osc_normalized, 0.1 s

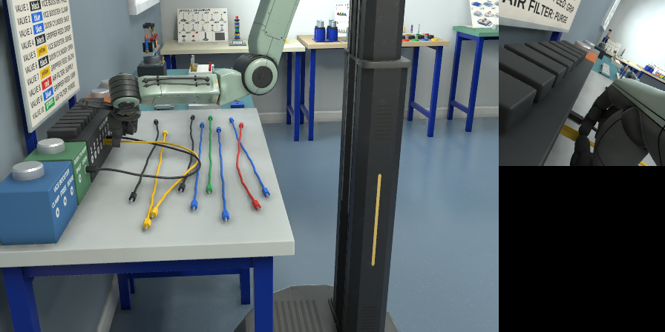R 596 -9 899, 21 -24 -95, 2 -97 24, 0, tips 22 47 129, 25 67 131, 9 53 83, -13 50 74. Base. Camera 274 1443 1357, -3 -94 -35, -100 4 -1

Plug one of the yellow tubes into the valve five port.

[0.000, 0.000, 0.000, 0.000, 0.000, 0.000, 1.00, 0.000, 0.006, -0.002, 0.000, 0.000, 0.000, 0.000, 0.000, 0.000, 0.000, 0.000, -0.006, 0.000, 0.000, 0.000]
